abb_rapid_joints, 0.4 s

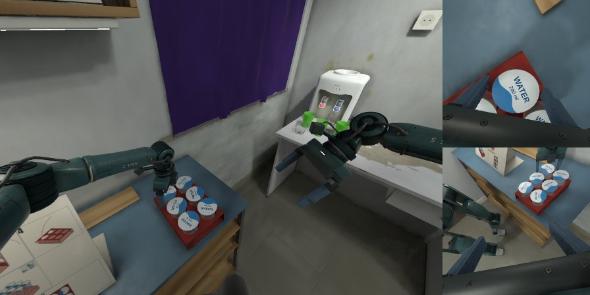R joints 96 58 -101 101 -46 65 -72, 430 -156 1053, -16 68 -72, 98 22 0, 110. L joints 73 35 -93 71 -104 78 130, 539 252 843, -1 11 -99, 100 0 -1, 90. Torso joints 444. Base. Camera 117 6 1388, 81 5 -59, 7 -100 0
T_ROB_R: MoveAbsJ [95.7,58.5,-100.5,101.1,-46.3,65.4,-72.0], vmax, fine, tool0;
T_ROB_R: g_MoveTo 110.0;
T_ROB_L: MoveAbsJ [73.0,35.0,-93.4,71.4,-104.3,77.6,129.7], vmax, fine, tool0;
T_ROB_L: g_MoveTo 89.5;
Set_torso [444.0];
Set_base [0.0,0.0,0.0];

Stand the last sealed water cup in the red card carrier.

T_ROB_R: MoveAbsJ [95.7,58.5,-100.5,101.2,-46.3,65.4,-71.9], vmax, fine, tool0;
T_ROB_L: MoveAbsJ [77.9,40.5,-92.1,82.4,-102.4,83.7,133.7], vmax, fine, tool0;
Set_base [0.2,-0.1,0.0];
